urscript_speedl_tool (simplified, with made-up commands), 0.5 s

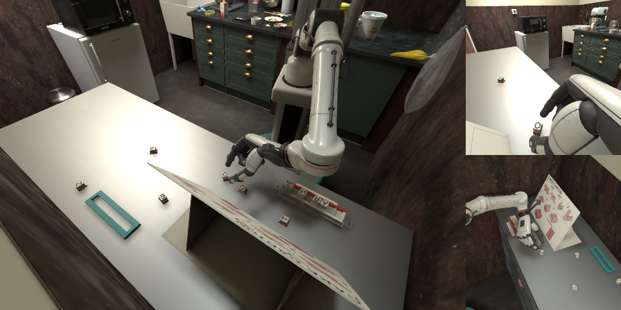R 0 529 444, -60 79 -8, -20 -5 98, 25, tips 22 34 177, 22 99 178, 9 62 105, -14 57 94, -30 55 84. Base. Camera 585, 0 72 69, 100 -1 0

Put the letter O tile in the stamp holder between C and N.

speedl(in_tool([-0.002, 0.017, 0.027, -0.01, 0.01, 0.01]), a=5)
rq_move(217)
set_thumb([0.000, 0.007, 0.000])
set_index([0.000, -0.007, 0.000])
set_middle([0.000, 0.000, 0.000])
set_ring([0.000, 0.000, 0.000])
set_little([0.000, 0.000, 0.000])
set_base([0.000, 0.000, 0.000])
